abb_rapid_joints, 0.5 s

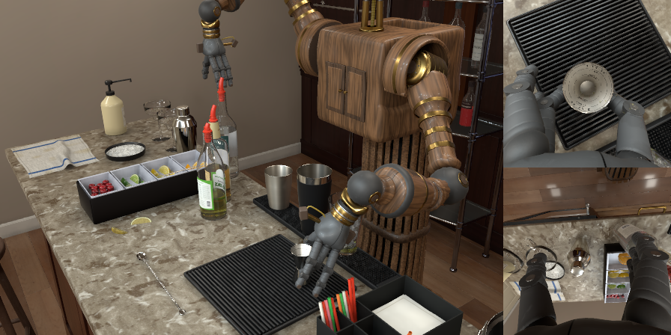R joints -5 144 117 -40 63 107, 435 -369 300, 0 0 -100, 0 100 0, 126, tips 0 -75 145, 23 74 147, 0 74 147, -23 74 147. L joints 24 41 87 57 -80 62, 653 444 59, 51 -27 -82, -46 -89 0, 18, tips 0 19 144, 23 -79 145, 0 -16 146, -23 -79 145. Torso joints 867. Camera 1259 1251 762, -47 -79 -41, -85 52 -4
T_ROB_R: MoveAbsJ [-5.3,144.4,117.4,-40.5,62.9,107.4], vmax, fine, tool0;
T_ROB_R: g_MoveTo 126.1;
T_ROB_R: Set_thumb [0.0,-75.3,145.1];
T_ROB_R: Set_index [23.0,73.6,146.7];
T_ROB_R: Set_middle [0.0,73.6,146.7];
T_ROB_R: Set_ring [-23.0,73.6,146.7];
T_ROB_L: MoveAbsJ [24.0,41.2,86.8,57.3,-80.4,62.3], vmax, fine, tool0;
T_ROB_L: g_MoveTo 17.5;
T_ROB_L: Set_thumb [0.0,19.0,144.0];
T_ROB_L: Set_index [23.0,-78.8,144.9];
T_ROB_L: Set_middle [0.0,-16.2,145.6];
T_ROB_L: Set_ring [-23.0,-78.8,144.9];
Set_torso [867.4];

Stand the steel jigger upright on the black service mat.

T_ROB_R: MoveAbsJ [-5.4,144.7,117.3,-40.3,62.8,107.3], vmax, fine, tool0;
T_ROB_L: MoveAbsJ [23.5,40.7,86.2,56.9,-79.7,61.6], vmax, fine, tool0;
T_ROB_L: g_MoveTo 2.7;
T_ROB_L: Set_thumb [0.0,-0.4,135.9];
T_ROB_L: Set_index [23.0,-78.5,145.0];
T_ROB_L: Set_middle [0.0,11.9,131.4];
T_ROB_L: Set_ring [-23.0,-78.5,145.0];
